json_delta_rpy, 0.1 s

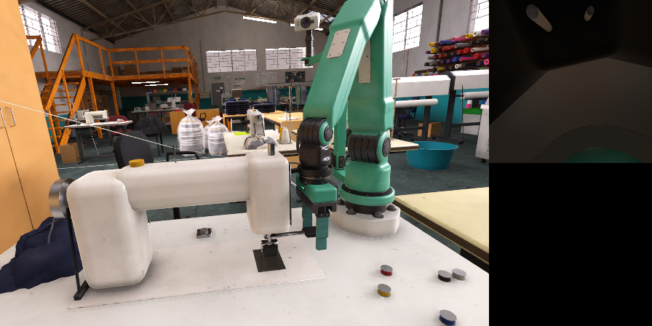R 202 149 826, 1 1 -100, 0 -100 -1, 72. Camera 390 651 1121, -9 -97 -24, -99 11 -6

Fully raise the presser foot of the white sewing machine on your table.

{"arm": {"position": {"x": -1.0, "y": 0.3, "z": 8.3}, "rotation": {"roll": 0.4, "pitch": -0.2, "yaw": 0.0}}}
